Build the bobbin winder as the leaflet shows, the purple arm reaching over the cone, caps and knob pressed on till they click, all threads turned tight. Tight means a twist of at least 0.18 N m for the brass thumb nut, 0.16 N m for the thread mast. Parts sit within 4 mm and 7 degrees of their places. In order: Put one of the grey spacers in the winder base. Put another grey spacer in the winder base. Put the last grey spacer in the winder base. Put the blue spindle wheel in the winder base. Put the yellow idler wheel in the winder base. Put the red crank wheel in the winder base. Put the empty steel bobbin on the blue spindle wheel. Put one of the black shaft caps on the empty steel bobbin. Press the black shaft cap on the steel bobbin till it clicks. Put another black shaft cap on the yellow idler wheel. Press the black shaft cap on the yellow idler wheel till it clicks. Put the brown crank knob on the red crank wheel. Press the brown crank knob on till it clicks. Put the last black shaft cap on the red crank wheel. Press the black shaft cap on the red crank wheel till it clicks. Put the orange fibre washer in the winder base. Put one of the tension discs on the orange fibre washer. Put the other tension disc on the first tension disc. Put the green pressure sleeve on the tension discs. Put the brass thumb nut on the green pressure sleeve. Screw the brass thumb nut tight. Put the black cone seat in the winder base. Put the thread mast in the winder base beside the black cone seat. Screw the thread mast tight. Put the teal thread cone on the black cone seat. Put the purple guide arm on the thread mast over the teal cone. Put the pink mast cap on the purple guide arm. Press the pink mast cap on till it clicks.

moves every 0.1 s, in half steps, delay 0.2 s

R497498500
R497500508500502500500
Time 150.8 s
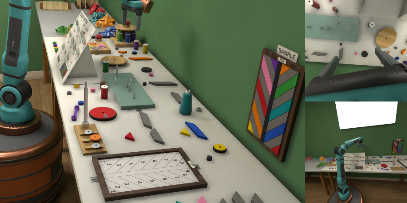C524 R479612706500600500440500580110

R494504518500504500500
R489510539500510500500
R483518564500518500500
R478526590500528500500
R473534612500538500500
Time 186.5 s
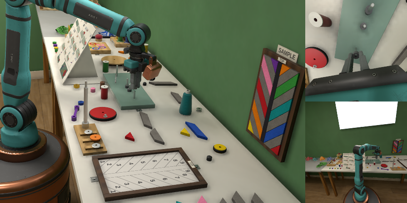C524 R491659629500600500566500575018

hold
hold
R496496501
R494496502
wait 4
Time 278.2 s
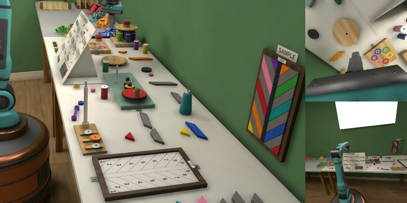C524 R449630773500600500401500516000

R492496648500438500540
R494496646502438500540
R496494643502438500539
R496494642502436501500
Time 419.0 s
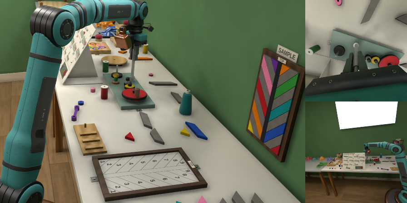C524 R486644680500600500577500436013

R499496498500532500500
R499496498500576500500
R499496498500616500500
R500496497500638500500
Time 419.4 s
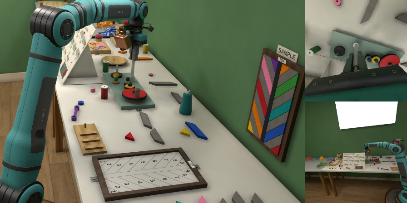C524 R486644680500600500572500431013

R499496497500646500500
R499496497500648500500
R498496498500646500500
R498496498500646500500
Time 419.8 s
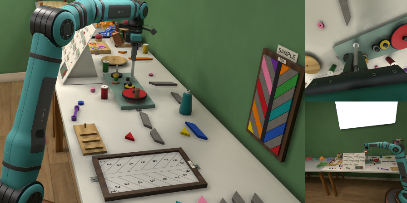C524 R486644680500600500506500400013

R500496498500646500500
R499496498500646500500
R499496498500646500500
R498496499500644500500
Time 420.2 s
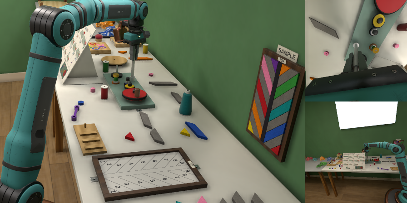C524 R486644680500600500431500428013

R499496497500644500500
R499496497500644500500
R498496498498646500500
R500496498498646500500
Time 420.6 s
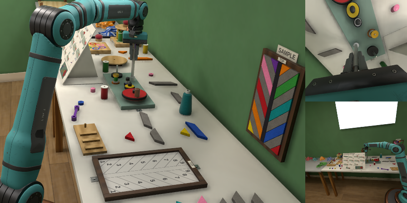C524 R486644680500600500400500500013

R499496498498646501500
R499496498498646501500
R499496498500646500500
R498496499500646500500
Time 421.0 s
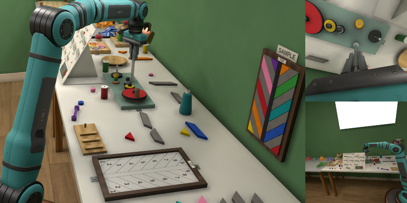C524 R486644680500600500431500573013

R499496497500646500500
R499496498500646500500
R500496498500646500500
R500496498500644500500
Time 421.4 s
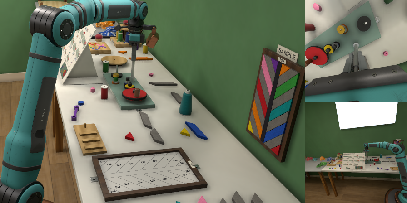C524 R486644680500600500506500600013

R499496498500644500500
R499496498500644500500
R499496499500646500500
R499496497500646500500
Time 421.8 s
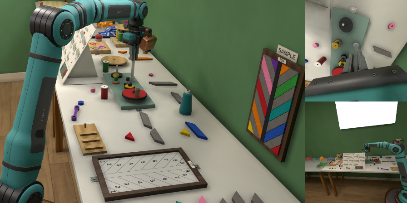C524 R486644680500600500577500564013

R499496497500636500500
R498496498500596500500
R500496498500552500500
hold
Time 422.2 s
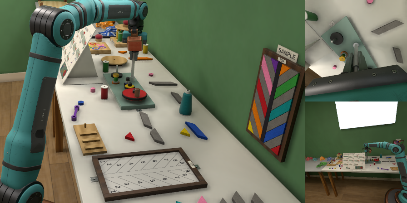C524 R486644680500600500600500490013

hold
hold
R500496498500500500510
hold
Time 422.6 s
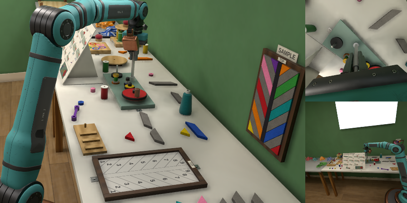C524 R486644680500600500597500476013

hold
R499498496500472500500
R499498496500428500500
R499498496500386500500
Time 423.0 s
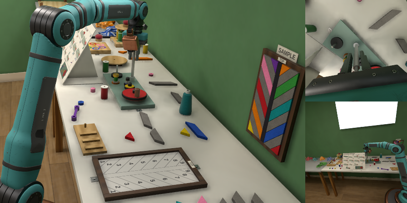C524 R486644680500600500597500476023

R500498498500364502500
R500496498500356502500
R501496498502356501500
R499496497502354501500
